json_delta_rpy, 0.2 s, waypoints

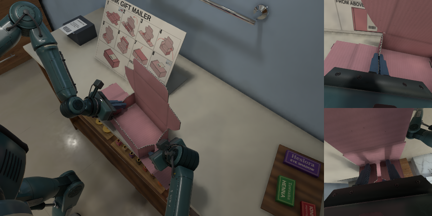R 480 -132 24, 3 62 -78, -100 1 -3, 44. L 486 104 40, 81 0 -59, -2 -100 -2, 3. Base. Camera 265 -432 771, 37 47 -80, 78 -62 0

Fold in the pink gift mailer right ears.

{"right": {"position": {"x": 0.5, "y": 14.5, "z": -0.4}, "rotation": {"roll": -8.0, "pitch": -0.1, "yaw": 0.0}, "grip": 0.34}, "left": {"position": {"x": 0.3, "y": 0.2, "z": -1.0}, "rotation": {"roll": 1.1, "pitch": 0.0, "yaw": 0.0}, "grip": 0.00}}
